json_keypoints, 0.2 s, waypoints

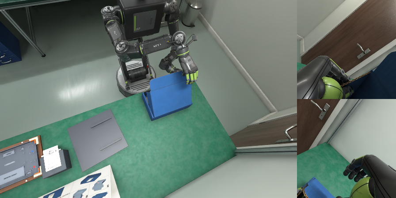R 604 68 1100, 24 4 -97, 95 21 24, 47, tips 15 16 125, 21 78 125, 4 78 125, -12 78 121, -28 80 110. L 590 132 962, 99 -13 1, -13 -99 1, 0, tips 16 -39 124, 21 -51 126, 2 -51 124, -12 -51 121, -27 -55 108. Base. Camera 874 -361 1740, -32 24 -92, 38 92 10
{"right": {"points": [575.9, 63.3, 1216.1, 572.8, 60.9, 1091.7, 635.8, 75.1, 1107.6], "thumb": [15.4, 16.1, 124.7], "index": [21.1, 77.7, 125.0], "middle": [3.9, 77.6, 125.1], "ring": [-12.2, 77.9, 121.1], "little": [-27.7, 79.8, 109.5]}, "left": {"points": [471.2, 148.6, 961.2, 588.7, 122.5, 962.1, 591.4, 142.3, 961.9], "thumb": [16.0, -39.4, 124.1], "index": [21.5, -51.2, 125.9], "middle": [2.3, -51.3, 124.0], "ring": [-12.1, -50.8, 121.4], "little": [-26.8, -54.8, 108.4]}, "base": [0.0, 0.0, 0.000]}

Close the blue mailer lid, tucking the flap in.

{"right": {"points": [576.2, 62.9, 1216.1, 573.1, 60.6, 1091.7, 635.9, 74.7, 1107.5], "index": [21.1, 77.5, 124.9], "middle": [3.9, 77.7, 125.2], "ring": [-12.3, 77.8, 121.1], "little": [-28.0, 79.1, 109.4]}, "left": {"points": [472.7, 146.5, 959.3, 590.0, 119.3, 958.8, 592.9, 139.1, 958.6], "thumb": [14.2, -75.4, 104.0], "index": [17.2, -23.7, 110.1], "middle": [5.1, -43.2, 120.0], "ring": [-12.2, -47.9, 120.1]}}
